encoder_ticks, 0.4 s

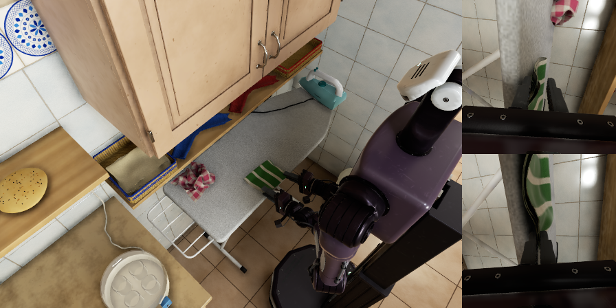R joints -12 21 -59 77 54 8 -58, 399 -105 897, 97 10 -24, 24 -1 97, 4. L joints -11 7 -57 71 54 9 -68, 414 30 907, 97 -5 -24, 24 -1 97, 24. Torso joints 945. Base. Camera 51 623 2140, 40 -42 -81, -74 -67 -2
1914,2285,1378,2920,2657,2140,1387,4,1927,2126,1403,2850,2666,2150,1279,24,945,0,0,2048

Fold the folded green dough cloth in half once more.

1914,2284,1378,2919,2657,2142,1388,0,1907,2177,1410,2897,2661,2145,1290,28,945,0,0,2048
